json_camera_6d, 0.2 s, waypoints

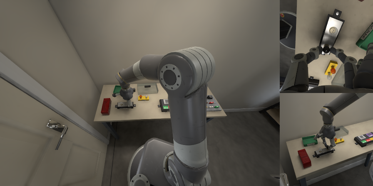R -96 76 783, 0 62 79, -31 -75 59, 21, tips 0 -24 176, 30 124 157, 0 21 178, -30 122 160. Base. Camera 729, 0 -62 -79
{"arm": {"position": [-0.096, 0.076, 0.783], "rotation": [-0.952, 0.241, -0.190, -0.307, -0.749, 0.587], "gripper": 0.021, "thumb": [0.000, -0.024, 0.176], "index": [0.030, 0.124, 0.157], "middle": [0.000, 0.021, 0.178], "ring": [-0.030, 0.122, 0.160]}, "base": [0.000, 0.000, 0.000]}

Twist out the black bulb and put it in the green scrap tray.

{"arm": {"position": [-0.096, 0.076, 0.783], "rotation": [-0.951, 0.244, -0.191, -0.310, -0.749, 0.586], "gripper": 0.003, "thumb": [0.000, -0.011, 0.169], "index": [0.030, 0.117, 0.163], "middle": [0.000, -0.008, 0.165], "ring": [-0.030, 0.117, 0.163]}, "base": [0.000, 0.000, 0.000]}
